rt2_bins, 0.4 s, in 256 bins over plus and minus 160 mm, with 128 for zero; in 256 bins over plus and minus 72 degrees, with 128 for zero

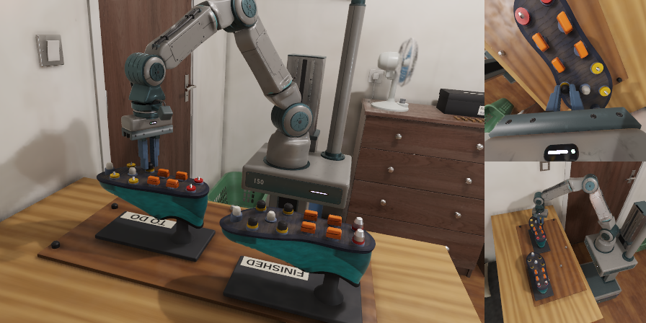R 510 -266 1012, -1 0 -100, 90 -44 -1, 16. Base. Camera 1203 182 1334, -89 -27 -36, -31 95 6

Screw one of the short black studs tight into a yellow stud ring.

0 128 128 128 128 127 39 255 128 128 128
